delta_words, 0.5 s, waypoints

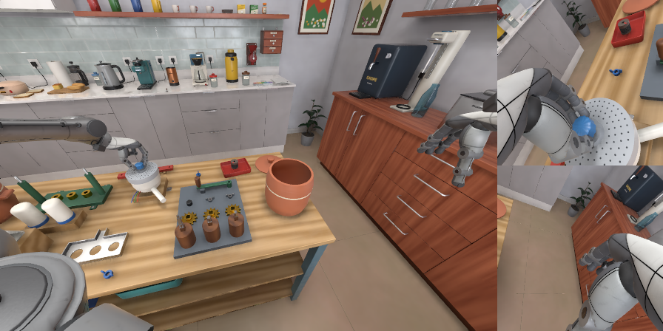R 435 237 312, 0 100 0, 31 0 95, 104, tips 9 -10 133, 25 112 135, 7 113 135, -11 113 131. L -463 443 568, 0 100 0, -50 0 -87, 23, tips 15 -31 134, 26 -71 135, 7 -70 135, -12 -46 60. Base. Head 18 38. Camera 610, 0 62 79, 100 0 0

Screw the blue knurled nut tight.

R left 1 tipaway 0 L right 1 cw 50 close 15t503470488i498515495m500512495r500500500 B500500500
